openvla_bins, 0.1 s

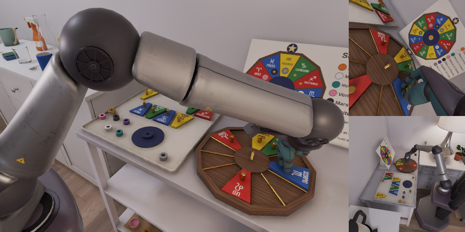R 296 130 539, 18 86 47, 30 -50 81, 4, tips 14 36 125, 24 55 125, 6 56 125, -10 41 59, -21 40 53. Base. Camera 462, -3 -84 -55

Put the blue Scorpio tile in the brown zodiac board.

129 129 128 131 126 131 0 128 128 128 128 128 128 128 128 128 128 128 128 128 128 128 128 128 128
